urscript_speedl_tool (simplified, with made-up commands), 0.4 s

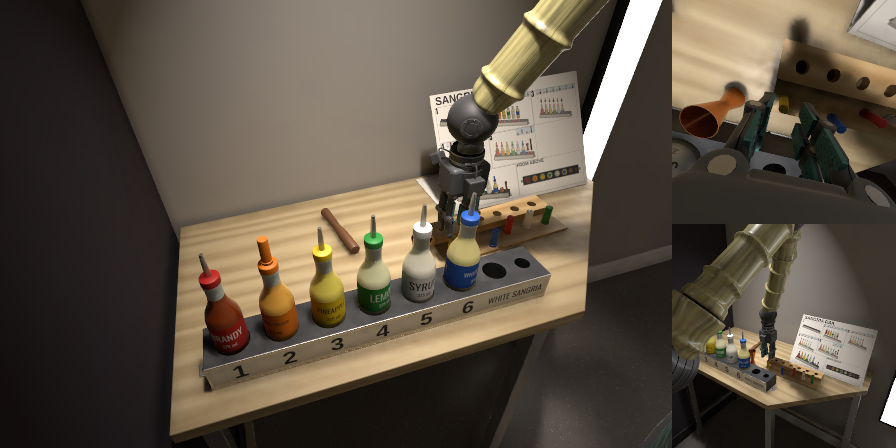R 222 527 663, 0 100 0, 96 0 27, 34. Camera 623, -4 61 79, 100 6 0

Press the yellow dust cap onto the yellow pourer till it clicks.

speedl(in_tool([0.002, 0.001, 0.101, 0.00, -0.01, 0.00]), a=5)
rq_move(206)
